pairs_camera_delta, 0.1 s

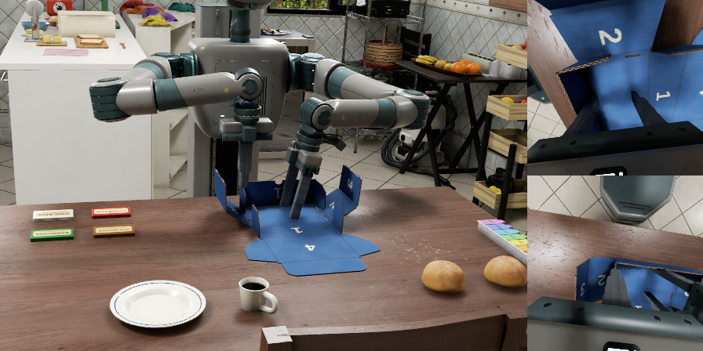R -52 17 1794, -5 94 33, 96 -4 26, 0. L 69 85 1816, -25 93 25, 27 32 -91, 76. Base. Camera 672, 5 -95 -32

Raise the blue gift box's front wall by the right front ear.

R: position x=+1 y=+5 z=-1 rotation rx=-0.2 ry=+0.0 rz=+0.0 | L: position x=-1 y=+16 z=+6 rotation rx=+0.0 ry=+0.2 rz=+0.1 | base forward=+0 left=+0 turn_left=+0.0
